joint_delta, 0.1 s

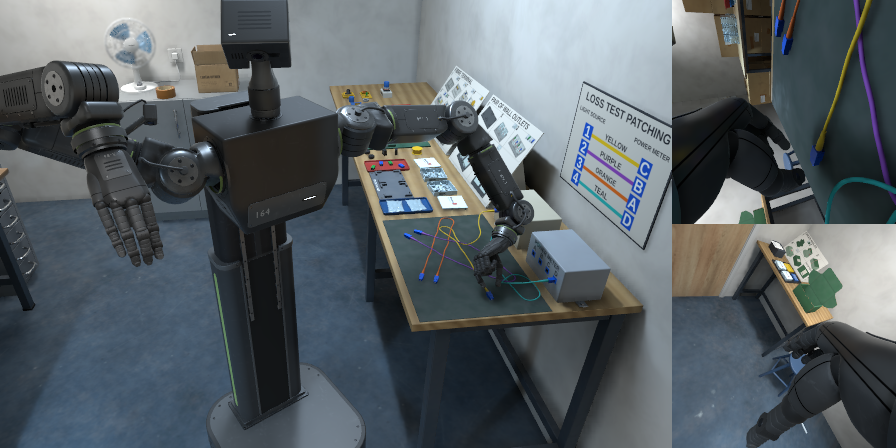R joints 33 123 0 121 -63 70 -153, 360 -349 482, 0 0 -100, 100 0 0, 81, tips 13 -10 103, 18 89 104, 3 90 105, -11 90 102, -24 88 86. L joints 66 85 -116 77 -10 65 -13, 354 448 39, 63 -34 -69, 47 88 0, 14, tips 13 -21 104, 13 -58 105, 6 -36 62, -8 -34 55, -18 -33 50. Torso joints 760. Base. Camera 967 -453 836, -71 48 -52, 57 82 -1

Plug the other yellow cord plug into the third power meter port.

L469470492469538497461500t500500500i500500500m500500500r500500499l500500500 B500500500
